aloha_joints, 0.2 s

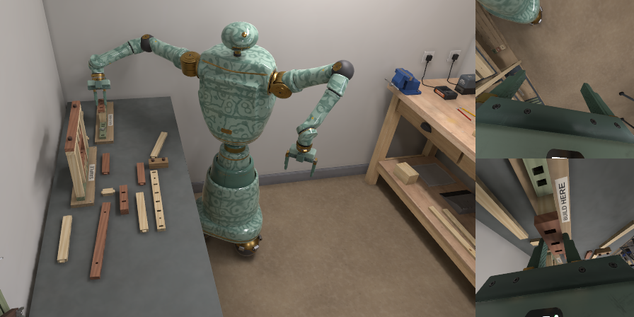R joints 83 112 -97 75 155 -79 -63, 259 -677 960, 41 29 -87, -58 82 1, 31. L joints -11 127 -21 129 108 -42 45, 310 422 928, 0 0 -100, 1 100 0, 110. Torso joints 325. Base. Camera 1749 591 2021, -76 -25 -60, -36 93 7
[-0.193, 2.215, -0.372, 2.259, 1.887, -0.737, 0.793, 1.00, 1.454, 1.956, -1.691, 1.307, 2.706, -1.386, -1.102, 0.28, 0.325, 0.000, 0.000, 0.000]

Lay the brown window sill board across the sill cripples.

[-0.193, 2.215, -0.372, 2.259, 1.887, -0.737, 0.793, 1.00, 1.465, 1.952, -1.710, 1.303, 2.703, -1.376, -1.111, 0.00, 0.325, 0.000, 0.000, 0.000]
